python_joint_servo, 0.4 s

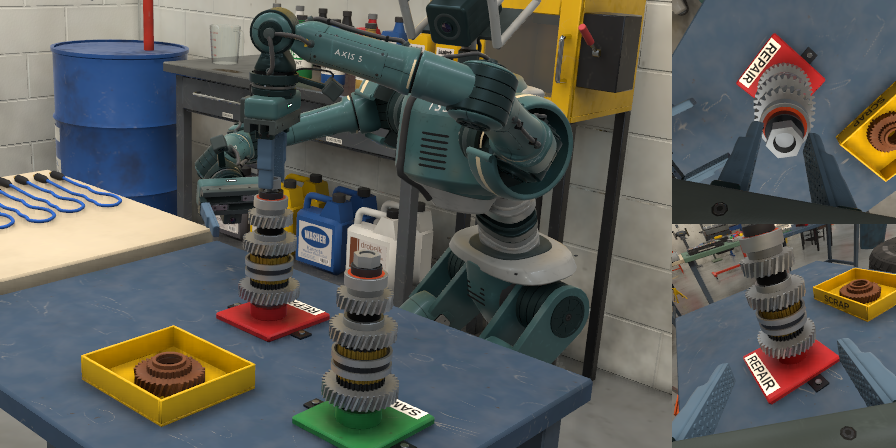R joints 72 22 -77 86 -57 30 -52, 514 123 913, 10 96 -26, 100 -10 0, 92. L joints 120 37 -103 72 111 -103 -8, 525 252 1027, 0 0 -100, 67 74 0, 37. Torso joints 259. Base. Camera 1039 1483 1362, -43 -85 -29, -90 44 4
right.servo_j([1.263, 0.391, -1.345, 1.497, -1.000, 0.532, -0.903])
right.gripper.move(0.092)
left.servo_j([2.103, 0.654, -1.798, 1.258, 1.942, -1.793, -0.139])
left.gripper.move(0.037)
torso.move(0.259)
base.move(0.000, 0.000, 0.000)

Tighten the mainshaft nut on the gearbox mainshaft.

left.servo_j([2.164, 0.642, -1.905, 1.260, 2.009, -1.743, 0.761])
